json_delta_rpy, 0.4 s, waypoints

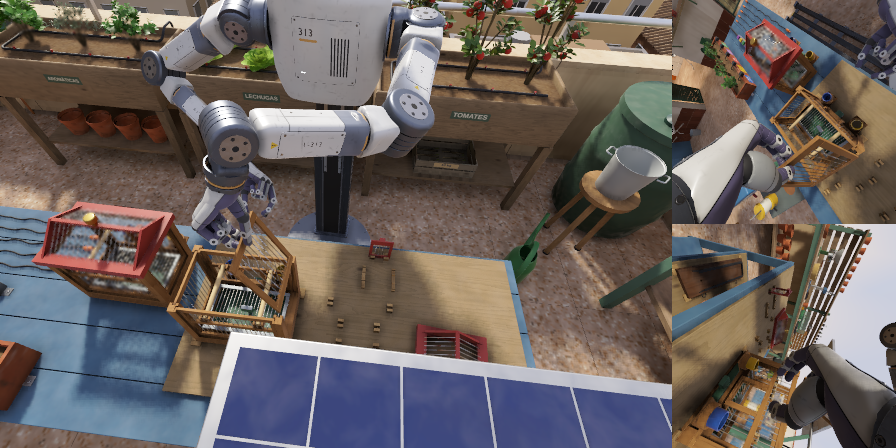R 396 -155 182, 90 3 -43, -4 100 0, 37, tips 15 21 124, 24 73 125, 6 73 125, -10 41 66, -21 39 60. L 628 -75 402, 23 41 -88, -5 91 41, 1, tips 15 -38 124, 24 -54 126, 7 -54 125, -10 -43 56, -22 -42 51. Base. Camera 939 132 923, -59 -6 -81, -14 99 3

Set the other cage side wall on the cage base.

{"right": {"position": {"x": 0.1, "y": -0.1, "z": 0.0}, "thumb": {"thumb_x": 0.1, "thumb_y": -0.2, "thumb_z": 0.0}, "index": {"index_x": 0.0, "index_y": 0.1, "index_z": 0.0}, "middle": {"middle_x": 0.0, "middle_y": 0.6, "middle_z": 0.0}, "ring": {"ring_x": 0.0, "ring_y": 0.0, "ring_z": -0.5}, "little": {"little_x": -0.1, "little_y": 0.1, "little_z": -0.5}}, "left": {"position": {"x": 1.4, "y": -2.5, "z": -14.8}, "rotation": {"roll": -0.2, "pitch": 0.0, "yaw": 0.3}, "grip": 0.00, "thumb": {"thumb_x": 1.6, "thumb_y": -15.2, "thumb_z": -5.7}, "index": {"index_x": -2.1, "index_y": 8.5, "index_z": -3.2}, "middle": {"middle_x": -1.1, "middle_y": 7.6, "middle_z": -3.7}, "ring": {"ring_x": -0.1, "ring_y": 0.2, "ring_z": 0.2}, "little": {"little_x": 0.6, "little_y": 0.8, "little_z": 0.7}}, "base": {"forward": 0.0, "left": 0.2, "turn_left": 0.0}}
